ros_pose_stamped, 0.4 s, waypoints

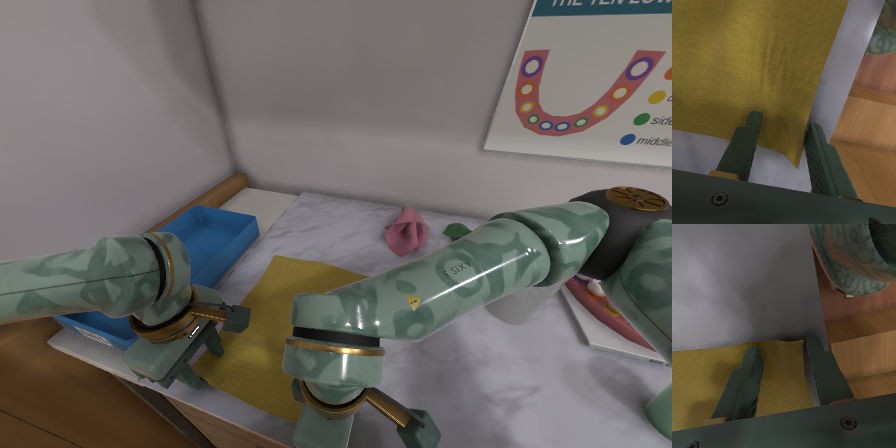R 342 8 18, 0 0 -100, -96 27 0, 38. L 405 210 20, 1 0 -100, -96 27 -1, 38. Base. Head 2 36. Camera 233 3 418, 81 3 -59, 4 -100 0
right_pose: {position: {x: 0.3420, y: 0.0075, z: 0.0185}, orientation: {x: -0.602, y: 0.798, z: 0.000, w: 0.002}}
right_gripper: {position: 0.0384}
left_pose: {position: {x: 0.4048, y: 0.2100, z: 0.0202}, orientation: {x: -0.606, y: 0.796, z: -0.003, w: 0.003}}
left_gripper: {position: 0.0379}
base: {forward: 0.0000, left: 0.0000, turn_left: 0.000}
head: {pan: 0.036, tilt: 0.629}

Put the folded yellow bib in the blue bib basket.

right_pose: {position: {x: 0.3479, y: 0.0064, z: 0.0437}, orientation: {x: -0.602, y: 0.798, z: -0.001, w: 0.003}}
left_pose: {position: {x: 0.4103, y: 0.2082, z: 0.0457}, orientation: {x: -0.606, y: 0.796, z: -0.003, w: 0.003}}
base: {forward: 0.0000, left: -0.0001, turn_left: 0.000}
